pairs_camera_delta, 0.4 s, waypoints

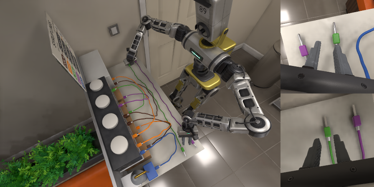R -102 -286 1257, -13 7 99, 88 -45 15, 27. L 296 315 843, 11 88 47, -99 7 9, 27. Base. Camera 1821, -12 -51 -85

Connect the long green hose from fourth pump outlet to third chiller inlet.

R: position x=-2 y=+2 z=+20 | L: position x=-16 y=+5 z=+1 rotation rx=-6.8 ry=-1.3 rz=-3.1 grip=+3 | base forward=+0 left=+0 turn_left=+0.0
